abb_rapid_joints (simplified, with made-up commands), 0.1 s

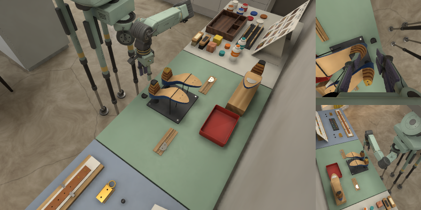R joints -36 113 64 123 58 98 15, 518 -189 1001, 3 0 -100, -95 32 -3, 43. Torso joints 605. Base. Camera 979 -734 1732, -33 47 -82, 82 58 0
MoveAbsJ [-36.0,112.6,63.6,122.6,58.3,98.1,14.8], v10, fine, tool0;
g_MoveTo 42.8;
Set_torso [605.5];
Set_base [0.0,0.0,0.0];

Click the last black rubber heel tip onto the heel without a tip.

MoveAbsJ [-33.7,108.4,62.2,129.5,60.9,98.7,27.6], v300, fine, tool0;
Set_base [0.0,0.1,0.0];
